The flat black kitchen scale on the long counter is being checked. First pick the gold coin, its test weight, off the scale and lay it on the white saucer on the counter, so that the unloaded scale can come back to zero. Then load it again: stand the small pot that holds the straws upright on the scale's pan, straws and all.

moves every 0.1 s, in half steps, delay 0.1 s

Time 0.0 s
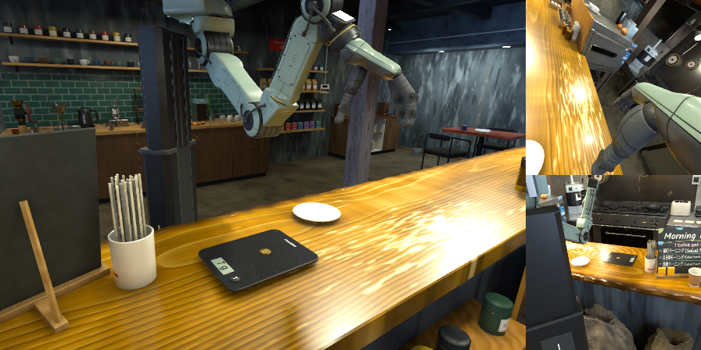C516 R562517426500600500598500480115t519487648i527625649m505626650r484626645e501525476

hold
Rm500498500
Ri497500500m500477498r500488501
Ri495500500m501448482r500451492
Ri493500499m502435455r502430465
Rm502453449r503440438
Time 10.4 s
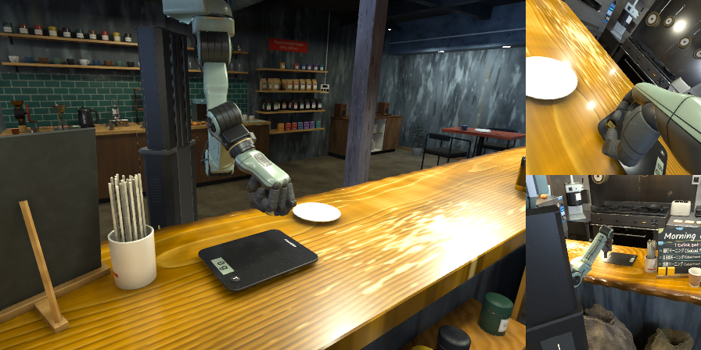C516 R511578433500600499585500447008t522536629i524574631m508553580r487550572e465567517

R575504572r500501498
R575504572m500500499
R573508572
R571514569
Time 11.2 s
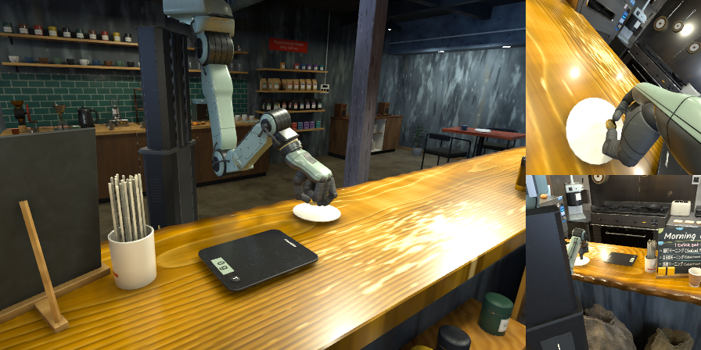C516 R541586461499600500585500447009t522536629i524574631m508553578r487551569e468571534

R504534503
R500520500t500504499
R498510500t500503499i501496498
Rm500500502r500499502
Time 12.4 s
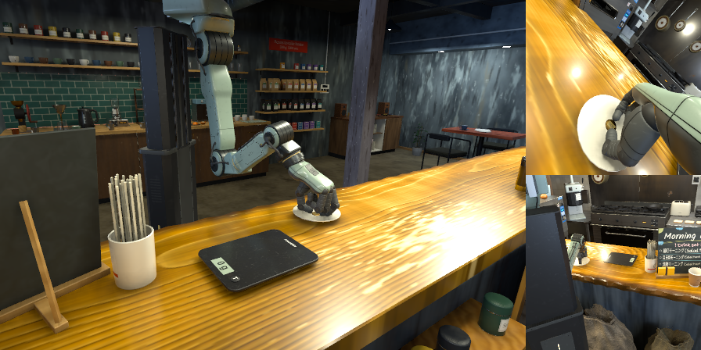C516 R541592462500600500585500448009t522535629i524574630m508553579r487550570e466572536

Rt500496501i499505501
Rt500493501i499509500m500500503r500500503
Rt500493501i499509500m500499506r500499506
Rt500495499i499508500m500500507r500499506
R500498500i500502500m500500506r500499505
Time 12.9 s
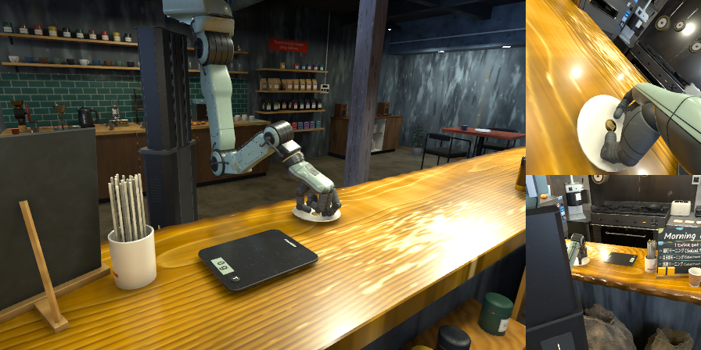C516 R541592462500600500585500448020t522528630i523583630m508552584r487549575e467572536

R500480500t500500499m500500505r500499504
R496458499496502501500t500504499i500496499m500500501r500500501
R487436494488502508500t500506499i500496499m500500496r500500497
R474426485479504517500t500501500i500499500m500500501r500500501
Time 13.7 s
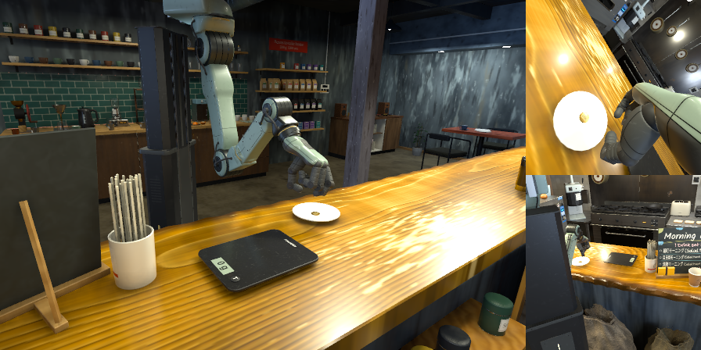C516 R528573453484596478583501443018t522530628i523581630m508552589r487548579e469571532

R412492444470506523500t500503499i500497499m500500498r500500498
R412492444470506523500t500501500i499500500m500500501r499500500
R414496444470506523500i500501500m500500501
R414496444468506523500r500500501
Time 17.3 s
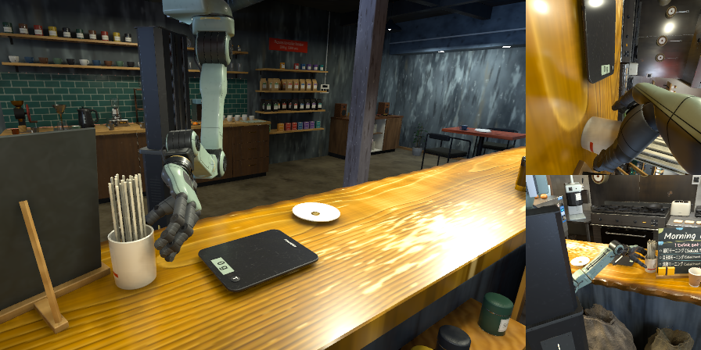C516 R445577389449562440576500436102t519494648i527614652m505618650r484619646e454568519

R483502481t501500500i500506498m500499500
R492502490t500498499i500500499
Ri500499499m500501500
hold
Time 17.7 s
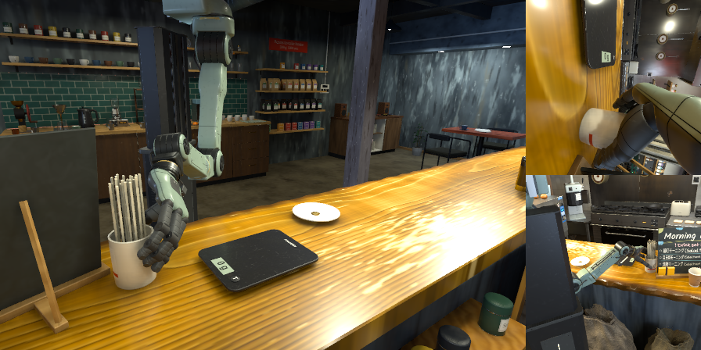C516 R442578385449562440577500436103t520495649i527619650m505617650r484619646e453568517

hold
hold
Rt500505500i500496500m500497500r500497500
Rt500508500i500493500m500493500r500494500
Rt500511500i500490500m500490500r500491500
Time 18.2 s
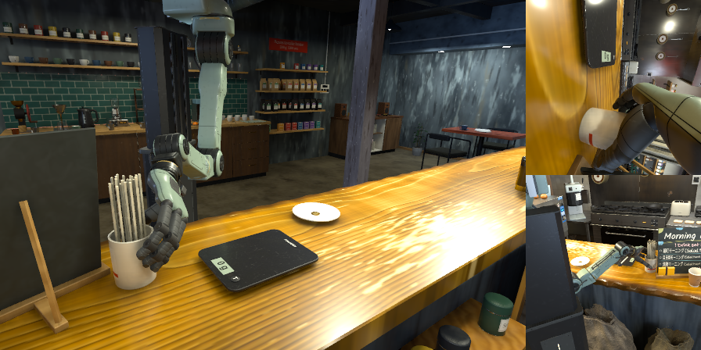C516 R442578385449562440577500436099t519497648i527615650m505616650r484617646e453568517

Rt500511500i500490500m500489500r500490500
Rt500511500i500489500m500489500r500489500
Rt500511500i500489500m500489500r500489500
Rt500501500i500499500m500494500
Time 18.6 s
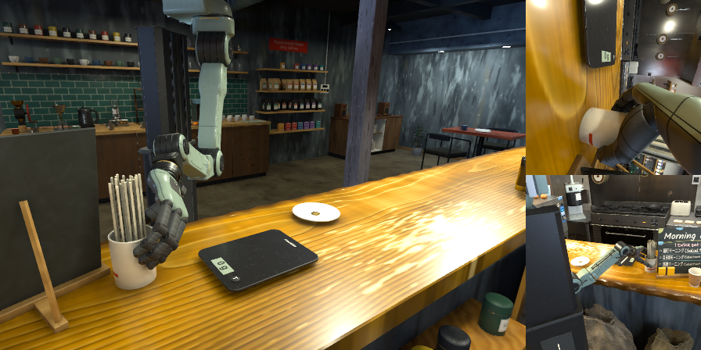C516 R442578385449562440577500436073t520509648i527601650m505602650r484602646e453568517

Rt500507500i500498500m500499500
Rt501516499i500494500m500498499r500499500
Rt501524498i500489499m500496499r500498500
R502494500i500489500r500497500
R504482501t501524498i500486499m501491499
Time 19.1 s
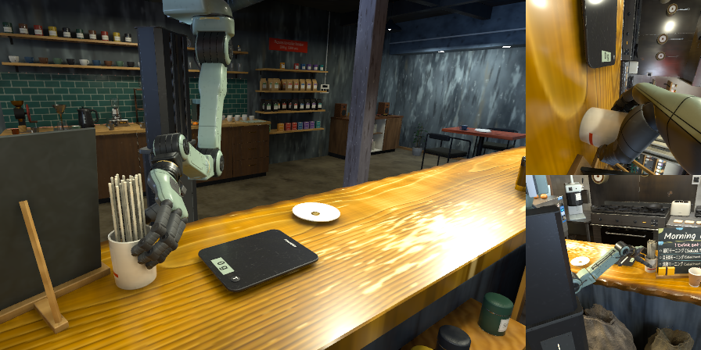C516 R442578385449562440577500436072t520511648i527601650m505603650r484600646e453568517

R508468501
R515458505t499523498
R523458510t499524498m500492499
R527466511
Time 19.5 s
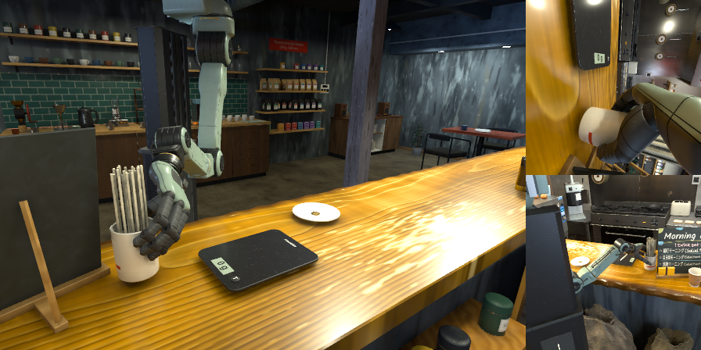C516 R445571385449562440577500436071t521511649i528600650m505602650r484599646e454567515

R521478508
R511490504
R502496500
hold
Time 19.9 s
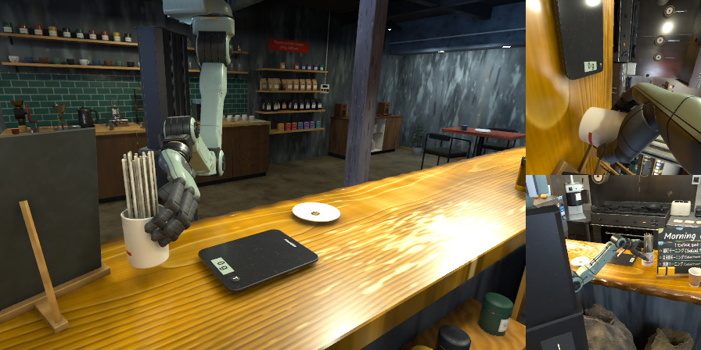C516 R448567387449562440577500436071t521511649i528600650m505602650r484599646e455567515

Rt498524497
R509496506
R530496511500498500500
R555496520500496500500
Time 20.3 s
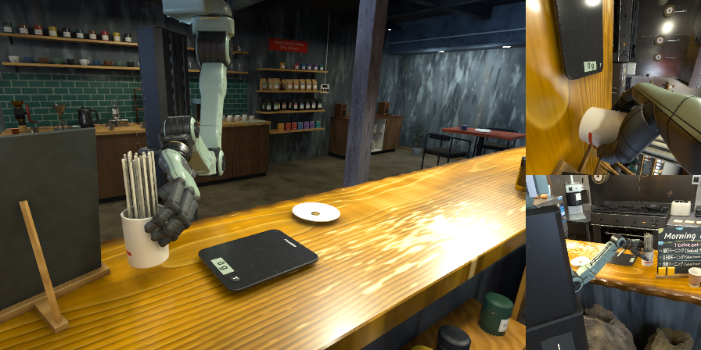C516 R450567387449562440577500436071t521511649i528600650m505602650r484599646e456567516

R576496528500494500500
R588494532500492500500
R594494533500492500500
R596494533500492500500
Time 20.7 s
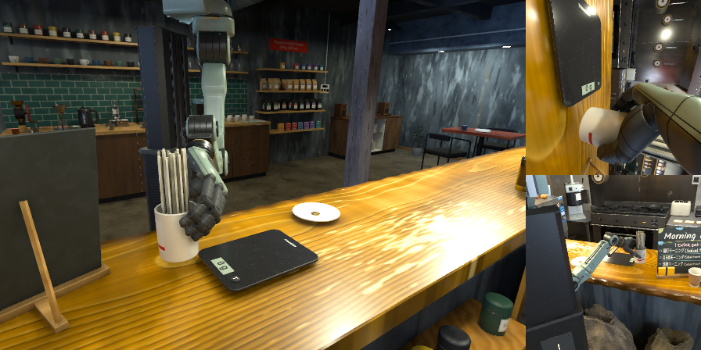C516 R467567393452562437580500440071t521511649i528600650m505602650r484599646e460569520

R596494533500492500500
R596494533500492500500
R593496535500492500500t497524497
R586500531500492498500
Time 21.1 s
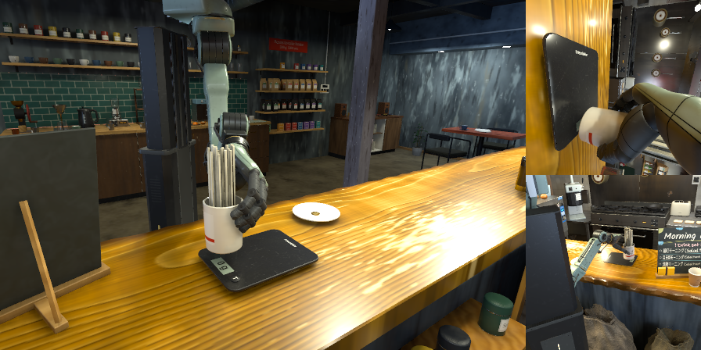C516 R489566400456562435583501444071t521511649i528600650m505602650r484599646e465569523

R571510525500492498500
R553520520
R532528512
R517528507500498500500
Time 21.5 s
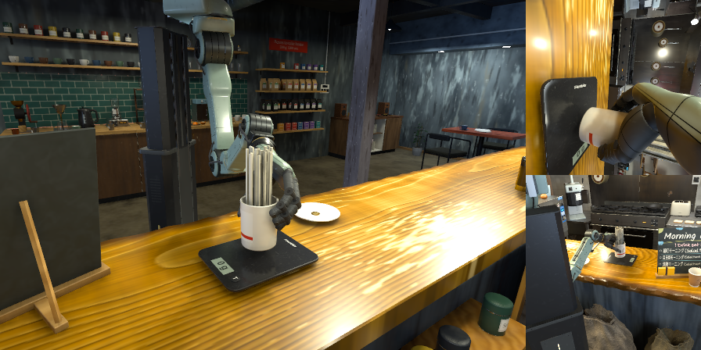C516 R503569405459562433585500448071t519511649i528600650m505602650r484600646e468570526

R506520503
R502512502
hold
hold
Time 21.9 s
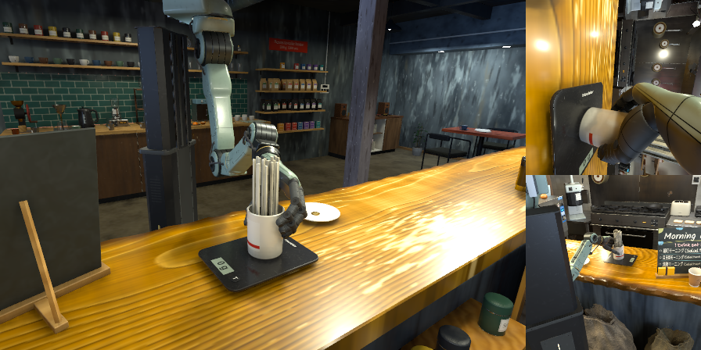C516 R505573405459562433585500448071t519511649i528600650m505602650r484600646e467570527

R500500500t499519498i499489499m500494499
Rt500507500i500496500m500498500r500499500
Rt501500500i500501500m500501500r500501500
Rt500499500
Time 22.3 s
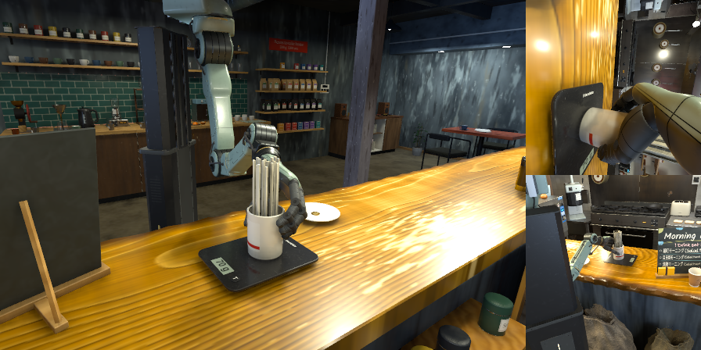C516 R505573405459562433586500448072t519510649i527600650m505602650r484600646e467570527

Ri500501500m500501500r500501500
Ri500501500m500501500r500501500
Rt500498500i500503500m500503500r500503500
Rt500494500i500507500m500506500r500508500
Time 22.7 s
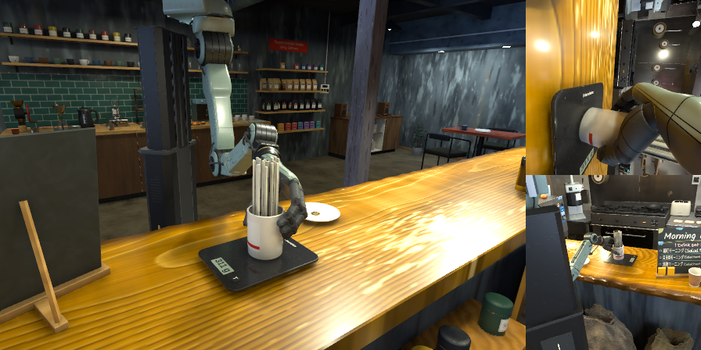C516 R505573405459562433586500448076t520508648i527602650m505604650r484601646e467570527

Rt500490500i500509500m500509500r500511500
Rt500490500i500510500m500510500r500512500
Ri500507500
Rm500503500
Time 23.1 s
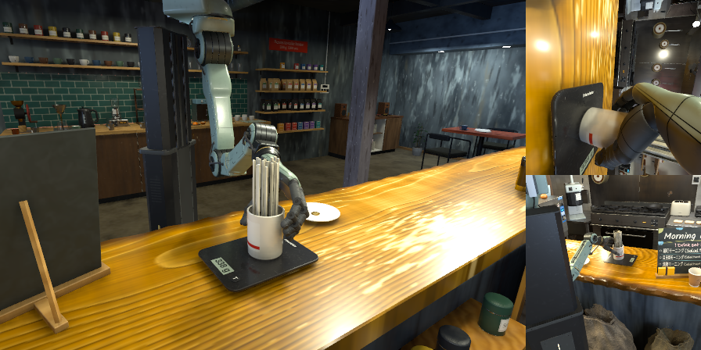C516 R505573405459562433586500448094t519499649i528612650m505613650r484612646e467570527

R500500502
R509498518
R522494538
R534484559
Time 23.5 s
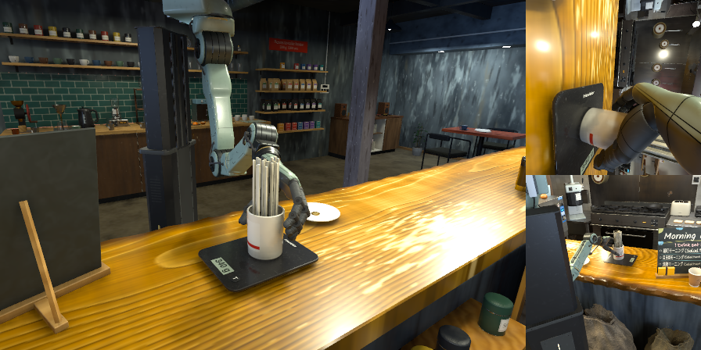C516 R506573408459562433586500448100t519496648i528615650m505616650r484616646e467571530

R544474571
R542468570
R538462563
R530466550
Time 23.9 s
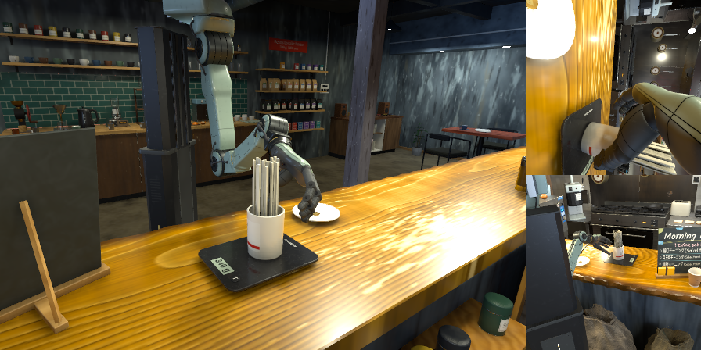C516 R515567423459562432586500448100t519496649i528615650m505616650r484616646e468571535

R524474539
R514484523
hold
hold
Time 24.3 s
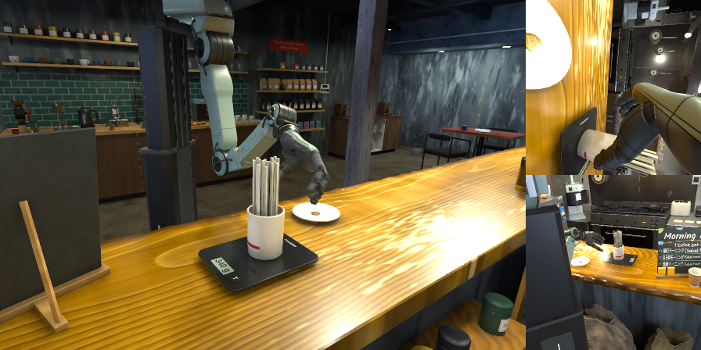C516 R520562430459562433586500448100t519496649i528615650m505616650r484616646e469571535

hold
hold
hold
hold
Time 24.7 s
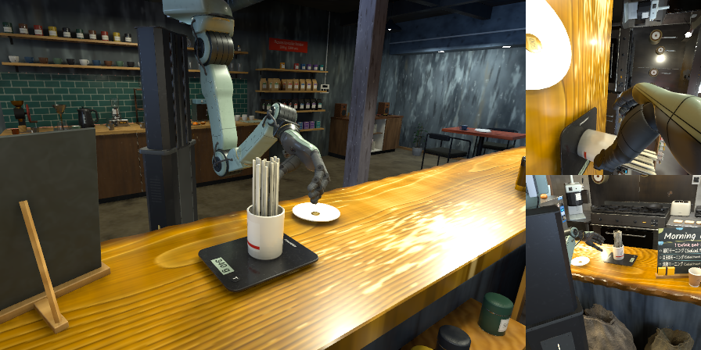C516 R520562430459562433586500448100t519496649i528615650m505616650r484616646e469571535

hold
hold
hold
hold
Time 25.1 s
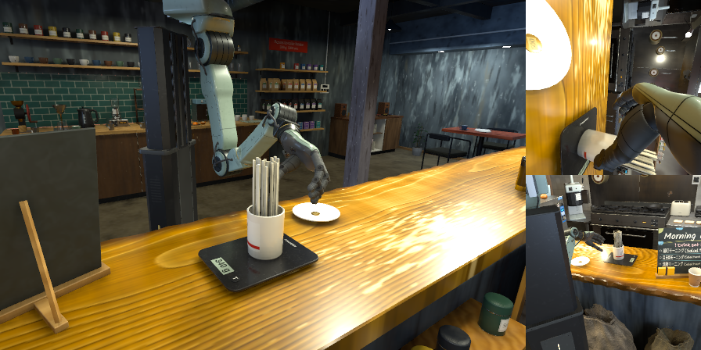C516 R520562430459562433586500448100t519496649i528615650m505616650r484616646e469571535

hold
hold
hold
hold
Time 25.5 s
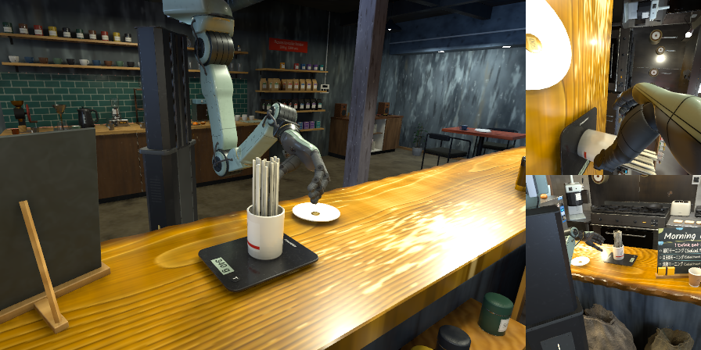C516 R520562430459562433586500448100t519496649i528615650m505616650r484616646e469571535

done
